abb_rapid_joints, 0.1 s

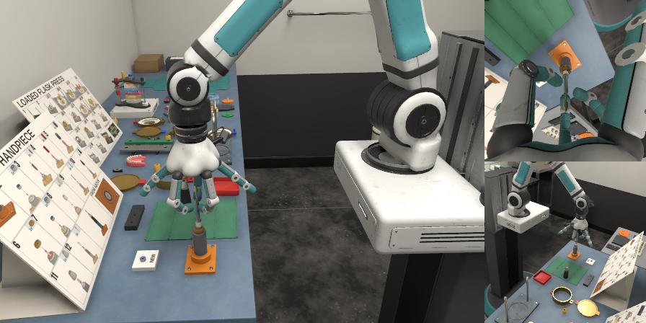R joints -9 12 123 0 45 -82, 481 67 140, 0 0 -100, -1 100 0, 26, tips 0 -20 133, 113 -36 129, 13 17 133, -12 17 133, -112 -37 129. Torso joints 695. Base. Camera 392 720 558, -1 -90 -44, -100 1 -1
MoveAbsJ [-8.8,11.7,123.0,0.1,45.0,-81.9], vmax, fine, tool0;
g_MoveTo 25.7;
Set_thumb [0.0,-20.4,132.8];
Set_index [113.0,-36.3,129.1];
Set_middle [12.5,17.1,133.0];
Set_ring [-12.4,16.7,132.8];
Set_little [-112.4,-36.5,129.3];
Set_torso [694.8];
Set_base [0.0,0.0,0.0];

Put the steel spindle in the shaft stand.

MoveAbsJ [-8.8,11.7,123.1,0.1,45.0,-82.0], vmax, fine, tool0;
g_MoveTo 24.5;
Set_thumb [0.0,-18.4,132.8];
Set_index [113.1,-36.3,129.3];
Set_middle [11.5,15.7,132.9];
Set_ring [-11.4,15.1,132.8];
Set_little [-112.5,-36.5,129.2];
Set_base [0.0,0.1,0.0];
